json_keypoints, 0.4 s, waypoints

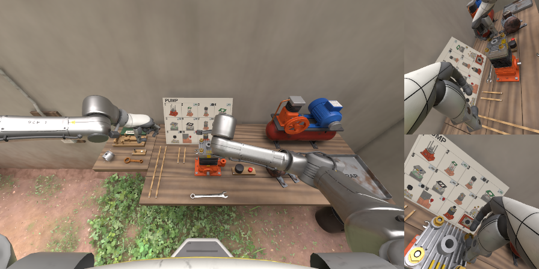R 589 -66 222, 0 0 -100, 100 -9 0, 7, tips 17 35 122, 20 68 123, 7 48 69, -11 47 61. L 549 236 278, 0 0 -100, -61 79 0, 13, tips 16 -30 122, 18 -72 123, 7 -47 80, -11 -43 71. Base. Head 0 49. Camera 134 3 781, 66 0 -75, 0 -100 0
{"right": {"points": [588.7, -65.5, 342.2, 575.2, -64.9, 222.2, 602.1, -67.2, 222.2], "thumb": [17.0, 34.6, 122.2], "index": [19.6, 67.6, 123.1], "middle": [7.2, 48.1, 68.5], "ring": [-10.7, 46.7, 60.8]}, "left": {"points": [549.2, 235.7, 397.8, 539.2, 248.8, 277.8, 559.7, 222.5, 277.9], "thumb": [16.4, -30.2, 121.8], "index": [17.6, -72.3, 123.4], "middle": [7.0, -47.2, 79.9], "ring": [-10.6, -43.4, 71.4]}, "base": [0.0, 0.0, 0.000], "head": [0.001, 0.850]}

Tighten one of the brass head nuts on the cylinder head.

{"right": {"points": [588.8, -66.9, 340.5, 576.7, -77.0, 220.5, 601.3, -57.2, 220.5], "thumb": [16.4, 30.9, 122.2], "index": [17.9, 69.8, 123.1], "middle": [6.2, 47.4, 79.2], "ring": [-10.6, 43.5, 70.1]}, "left": {"points": [548.9, 234.7, 398.2, 538.8, 248.1, 278.1, 559.6, 221.4, 278.2], "thumb": [16.2, -29.5, 121.8], "index": [17.2, -72.0, 123.3], "middle": [6.2, -47.5, 80.4], "ring": [-10.6, -43.4, 71.5]}, "base": [-0.1, -0.2, 0.000]}
